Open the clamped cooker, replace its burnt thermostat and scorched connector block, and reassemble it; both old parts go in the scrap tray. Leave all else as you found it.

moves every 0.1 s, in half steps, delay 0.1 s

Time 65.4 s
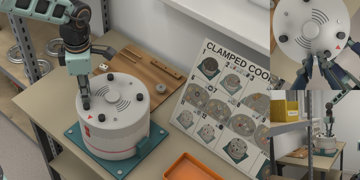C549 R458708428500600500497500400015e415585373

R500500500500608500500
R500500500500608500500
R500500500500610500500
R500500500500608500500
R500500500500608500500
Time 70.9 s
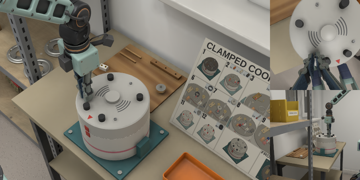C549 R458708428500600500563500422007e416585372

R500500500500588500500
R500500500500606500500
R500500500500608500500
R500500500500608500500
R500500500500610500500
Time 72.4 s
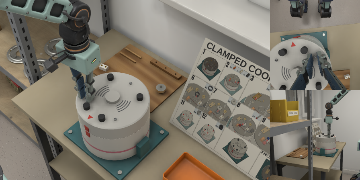C549 R458708428500600500424500565015e412585375

R500500500500608500500
R500500500500608500500
R500500500500612500500
R500500500501610498500
R499500502501610498500
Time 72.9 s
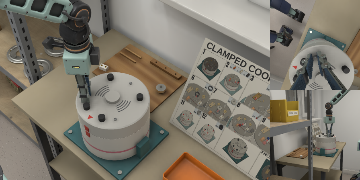C549 R458708428500600500517500599015e412585376

R500500500500610500500
R500500500500610500500
R500502500500608500500
R500502500502608501500
R501502498500596500486
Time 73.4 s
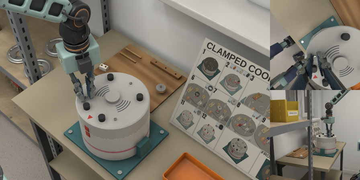C549 R458708428500600500594500535014e411585377

R500502500500522500500
R500500500500438500500
R500500500500404500500
R500500500500398500500
R500500500500398500500
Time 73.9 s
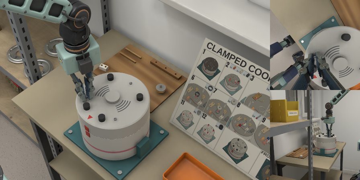C549 R458708428500600500583500555008e411585377

R500500500500398500500
R500500500500398500500
R500500500500398500500
R500500500500398500500
R500500500500400500500
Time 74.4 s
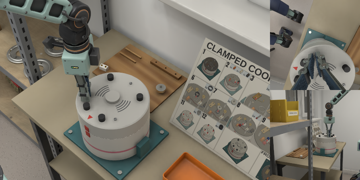C549 R458708428500600500502500600007e411585376

R500500500500398500500
R500500500498398499500
R500500500498396499500
R500500500500396500500
R500500500500400500500
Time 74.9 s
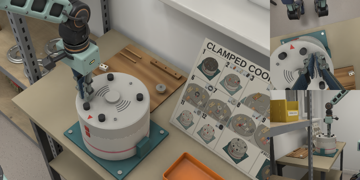C549 R458708428500600500419500558007e412585376

R500500500500398500500
R500500500500396500500
R500500500500398500500
R500500500500400500500
R500500500500398500500e510500491
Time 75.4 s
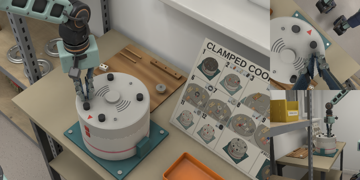C549 R458708428500600500406500465007e413585375

R500500500500398500500
R500500500500398500500
R500500500500400500500
R500500500500398500500
R500500500500400500500
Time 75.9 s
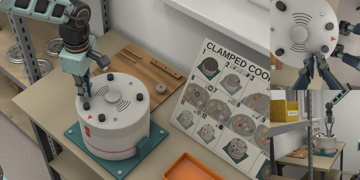C549 R458708428500600500476500403007e415585373

R500500500500398500500
R500500500500398500500
R500500500500406500500
R500500500500442500500
R500500500500482500500
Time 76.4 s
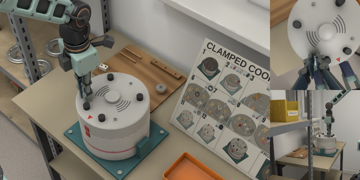C549 R458708428500600500562500421007e416585372

hold
hold
R500500500500544500510
R500500500500586500507
R500500500500602500500
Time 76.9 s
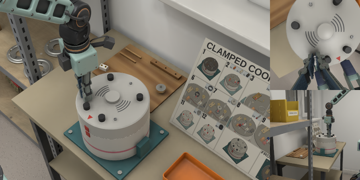C549 R458708428500600500546500411009e416585372

R500500500500604500500
R500500500500600500500
R500500500500604500500
R500500500500602500500
R500500500500602500500
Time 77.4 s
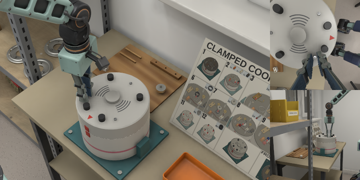C549 R458708428500600500453500412015e414585373

R500500500500604500500
R500500500500602500500
R500500500500602500500
R500500500500602500500
R500500500500602500500
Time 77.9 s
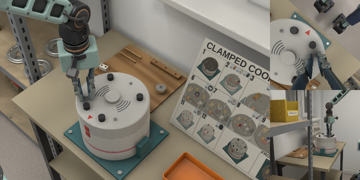C549 R458708428500600500401500490015e413585374

R500500500500602500500
R500500500500600500500
R500500500500602500500
R500500500500604500500
R500500500500600500500
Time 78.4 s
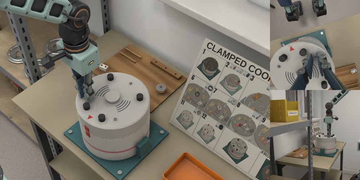C549 R458708428500600500436500577015e412585375

R500500500500602500500
R500500500500602500500
R500500500500604500500
R500500500500604500500
R500500500500604500500
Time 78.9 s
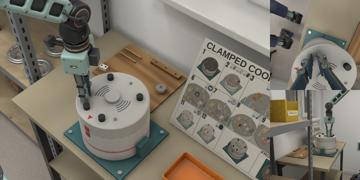C549 R458708428500600499527501596015e411585376

R499500502501600498500
R500500500501600498500
R500500500500602500500
R500500500502602501500
R500500500500588500485
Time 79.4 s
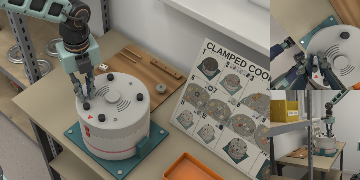C549 R458708428500600500595500532015e411585377

R500500500500514500500
R502500501500440500500
R500500500500404500500
R500500500500396500500
R500500500500398500500
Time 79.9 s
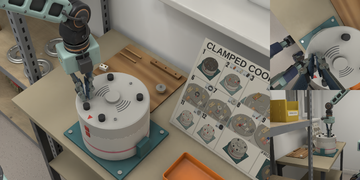C549 R458708428500600500584500555007e411585377

R500500500500398500500
R500500500500398500500
R500500500500398500500
R500500500500398500500
R500500500500398500500
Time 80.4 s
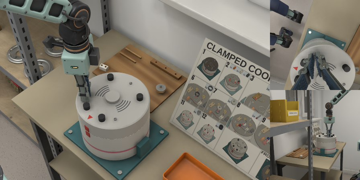C549 R458708428500600500503500600007e411585376

R500500500500396500500
R500500500500398500500
R500500500500398500500
R500500500498396499500
R500500500498400499500
